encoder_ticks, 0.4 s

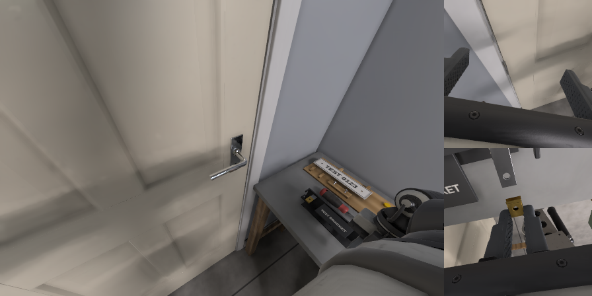R joints -51 18 53 126 -119 103 61, 89 -413 868, -3 26 -97, -100 -10 0, 15. L joints 97 134 -44 121 -51 78 -29, 222 446 1326, 83 -15 -54, -34 -90 -28, 110. Torso joints 485. Base. Head -26 41. Camera 116 -36 1366, 68 -33 -66, -44 -90 0
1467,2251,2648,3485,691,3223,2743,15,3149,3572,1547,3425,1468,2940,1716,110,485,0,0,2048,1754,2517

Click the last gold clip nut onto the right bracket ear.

1471,2257,2656,3467,695,3220,2742,0,3149,3572,1547,3425,1468,2940,1716,110,485,0,0,2048,1755,2517
